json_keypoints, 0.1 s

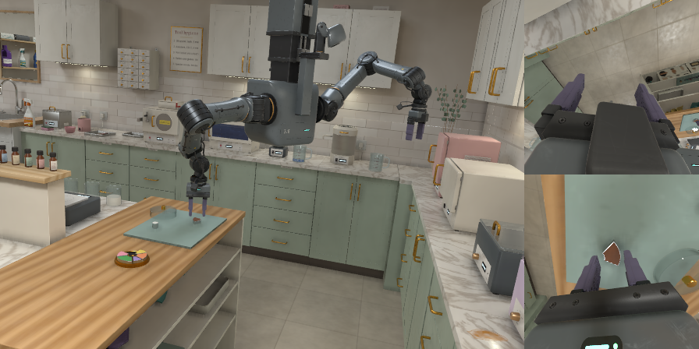R -70 -405 933, 0 0 -100, -60 -80 0, 43. L 400 473 1280, 0 0 -100, 0 -100 0, 94. Base. Camera 1268 -1430 1506, -67 70 -23, 71 70 8
{"right": {"points": [-70.2, -405.1, 1052.7, -51.3, -379.8, 932.6, -89.4, -430.6, 932.7]}, "left": {"points": [400.3, 472.6, 1399.6, 400.3, 415.6, 1279.6, 400.4, 529.6, 1279.6]}, "base": [0.0, 0.0, 0.000]}

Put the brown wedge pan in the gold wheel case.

{"right": {"points": [-70.5, -405.8, 1042.8, -51.6, -380.5, 922.8, -89.7, -431.3, 922.9]}, "left": {"points": [400.3, 472.6, 1399.5, 400.4, 415.6, 1279.5, 400.4, 529.6, 1279.4]}, "base": [0.0, -0.1, 0.000]}
